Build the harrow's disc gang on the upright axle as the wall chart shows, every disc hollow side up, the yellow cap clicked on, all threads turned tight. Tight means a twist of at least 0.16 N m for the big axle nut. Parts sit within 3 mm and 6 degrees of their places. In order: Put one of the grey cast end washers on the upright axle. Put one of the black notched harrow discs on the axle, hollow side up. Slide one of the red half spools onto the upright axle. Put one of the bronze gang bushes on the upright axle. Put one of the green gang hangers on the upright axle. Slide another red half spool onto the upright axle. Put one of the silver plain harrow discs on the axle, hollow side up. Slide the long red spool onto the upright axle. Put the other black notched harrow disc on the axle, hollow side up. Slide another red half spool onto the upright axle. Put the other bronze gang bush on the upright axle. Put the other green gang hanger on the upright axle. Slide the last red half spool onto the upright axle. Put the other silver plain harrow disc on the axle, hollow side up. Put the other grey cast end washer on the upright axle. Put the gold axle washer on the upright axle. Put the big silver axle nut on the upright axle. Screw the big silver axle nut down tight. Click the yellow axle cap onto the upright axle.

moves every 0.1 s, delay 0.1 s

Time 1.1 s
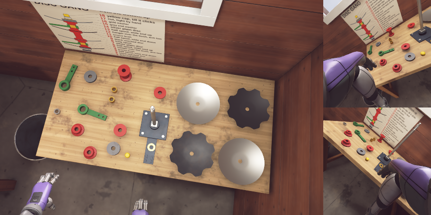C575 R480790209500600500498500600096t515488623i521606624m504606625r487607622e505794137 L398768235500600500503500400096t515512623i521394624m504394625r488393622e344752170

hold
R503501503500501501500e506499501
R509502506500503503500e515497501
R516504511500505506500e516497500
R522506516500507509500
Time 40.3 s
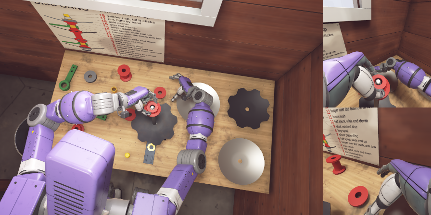C575 R518814358443582498498500600096t515488623i524606624m507606626r490540566e533762264 L494746315550582472451500413021t514479624i514429625m506455563r490457556e392743302

L500545500e490524489
L500550500e490526486
L499553500e491526484
L499554500e492526483
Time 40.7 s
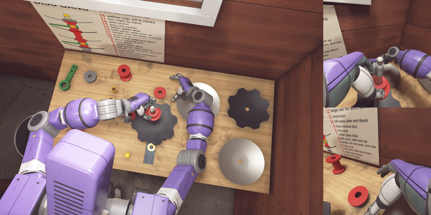C575 R518814358443582498498500600096t515488623i524606624m507606626r490540566e533762264 L494767315550582472451500413021t514479624i514429625m506455563r490457556e388753298

L500554500e494525483
L500552500e495522484
L499553500e497520484
L499551500e499518484
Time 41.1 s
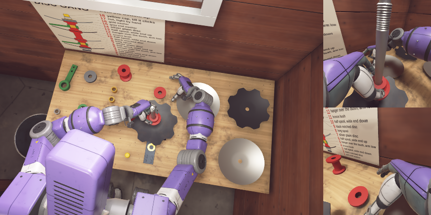C575 R518814358443582498498500600096t515488623i524606624m507606626r490540566e533762264 L494791315550582472451499413021t514479624i514429625m506455563r490457556e386763290

L500546500e501516486
L500535500e501512490
L500526499e501508493
L500516500e501505495
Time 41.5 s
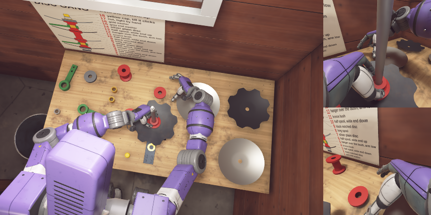C575 R518814358443582498498500600096t515488623i524606624m507606626r490540566e533762264 L494809315550582472451499413021t514479624i514429625m506455563r490457556e386770284

L500511500t503481496i503520495e501503497
L500507500t501493499i501507499
L500502500t500501500i500499500
L500501500500499500500t500501500i500499500
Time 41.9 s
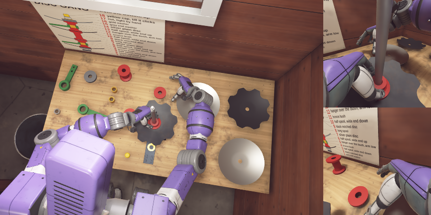C575 R518814358443582498498500600096t515488623i524606624m507606626r490540566e533762264 L494814315550582472451500413023t514480624i514429625m506455563r490457556e387772283

Lt500501500i500498500
Lt500502500i500498500
Lt500505500i500494500m500500502r500501502
Lt501511500i501490500m500501506r500501505
Lt501509500i501490500r500501505
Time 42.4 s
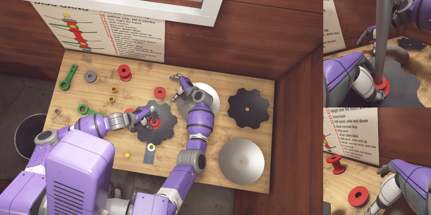C575 R518814358443582498498500600096t515488623i524606624m507606626r490540566e533762264 L494814315550582472452500412027t514483624i514425626m506455563r490457556e387772283

Lt501505500i501494500m500500506r500501506
Lm500500506r500501505
L498498501r500501504
L493493503
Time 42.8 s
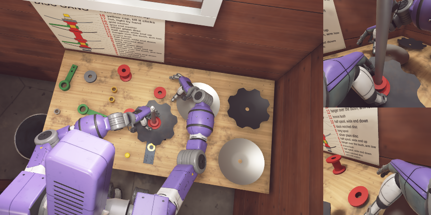C575 R518814358443582498498500600096t515488623i524606624m507606626r490540566e533762264 L494814315550582472452500412040t515491624i515416626m506456572r490459564e386772283

L487486507t500495500i500503500m500500502r500500501
L480480511i500504500m500500501r500500501
L473479515i500504500
L464481519500497500500t500497500i500504500
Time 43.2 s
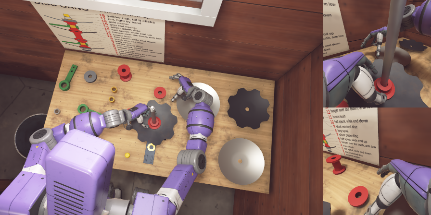C575 R518814358443582498498500600096t515488623i524606624m507606626r490540566e533762264 L489808318550582473452500412035t515488624i515418626m506456574r490459566e382769284

L458488519500494500500t500497500i500504500m500500499e466486497
L456498517500489500500t501501500i500501500m500501500e467492489
L458506515499484500500t501499500i500503500m500501500e471500482
L459510513499482500500i500500499m500500501e475505479
